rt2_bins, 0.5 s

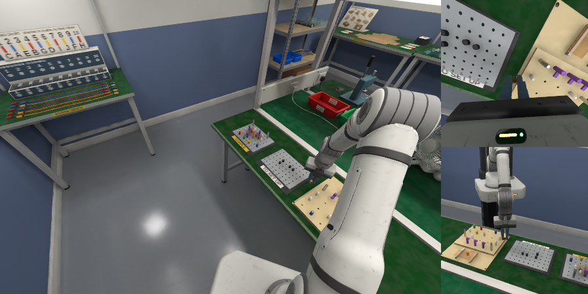R 591 -87 831, -1 0 -100, -19 -98 1, 11. Base. Camera 0 175 1551, 66 22 -72, 31 -95 0

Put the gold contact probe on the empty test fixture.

0 177 191 118 128 128 128 255 128 128 128
